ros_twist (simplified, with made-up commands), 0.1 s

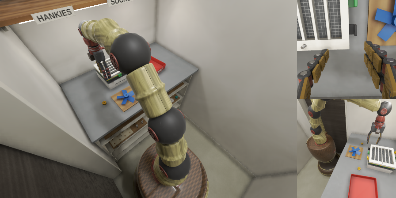R 698 -38 959, 0 0 -100, -100 -2 0, 71. Base. Camera 34 143 1512, 45 -39 -80, -65 -76 0

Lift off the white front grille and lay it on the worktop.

twist: {linear: {x: 0.158, y: -0.166, z: 0.010}, angular: {x: 0.00, y: 0.00, z: 0.00}}
gripper: {position: 0.071}
cmd_vel: {linear: {x: 0.000, y: 0.000}, angular: {z: 0.00}}
